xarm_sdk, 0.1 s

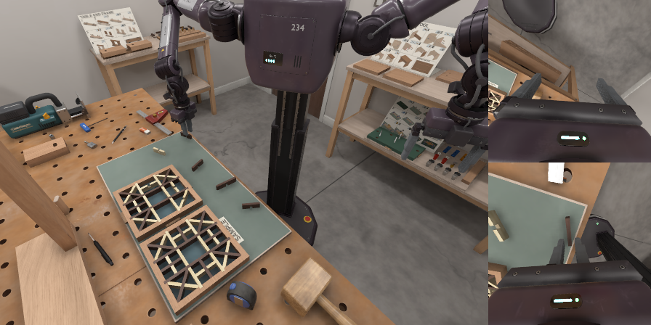R 165 -396 52, 0 0 -100, -99 15 0, 20. L 329 432 291, 0 0 -100, 0 100 0, 110. Base. Camera 906 192 702, -67 -29 -68, -38 92 -2
right.set_servo_cartesian([164.5, -396.1, 52.0, 179.9, 0.3, -98.4])
right.set_gripper_position(154)
left.set_servo_cartesian([329.1, 432.3, 290.8, -179.9, -0.2, 180.0])
left.set_gripper_position(850)
base.move(0.0, 0.0, 0.0)

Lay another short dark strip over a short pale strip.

right.set_servo_cartesian([164.2, -396.3, 49.3, 179.9, 0.3, -98.4])
left.set_servo_cartesian([329.0, 432.3, 290.9, -180.0, -0.1, 180.0])
base.move(-0.1, -0.1, 0.0)
